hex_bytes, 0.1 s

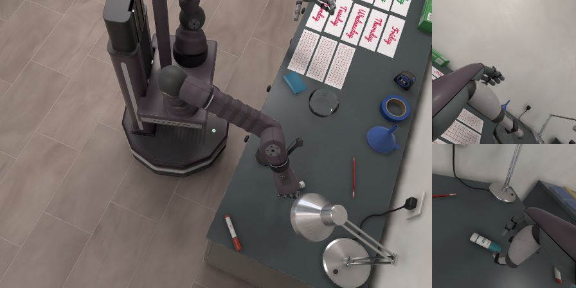R 337 1353 396, 17 98 8, 41 0 -91, 22, tips 15 15 139, 15 70 141, 7 35 79, -9 32 70, -22 32 62. L 433 1172 1015, 15 1 -99, -95 29 -14, 114, tips 15 24 137, 21 -109 141, 4 -109 141, -13 -110 136, -28 -111 118. Camera 2271, 5 92 38, 100 -6 0

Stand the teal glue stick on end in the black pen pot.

7C58017FD8138DA804CDF800800800800800800800800800800800800800800800800800800800800800000800800800800800800800800800800800800800800800
